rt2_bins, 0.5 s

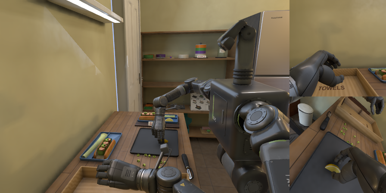R 291 -270 883, -9 -9 -99, 20 97 -10, 30, tips 15 25 125, 24 69 125, 6 70 125, -10 40 66, -21 39 59. L 487 181 1003, 58 -58 -57, -79 -22 -58, 29, tips 15 -25 125, 21 -69 126, 4 -69 125, -12 -70 121, -27 -72 109. Base. Camera 334 699 1404, 6 -96 -26, -100 -5 -2

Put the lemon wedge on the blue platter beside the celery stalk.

0 128 128 124 128 128 128 176 128 128 128 128 128 128 128 128 128 128 128 128 128 128 128 128 128 128 128 128 128 177 128 128 128 128 128 128 128 128 128 128 128 128 128 128 128 128 128 128
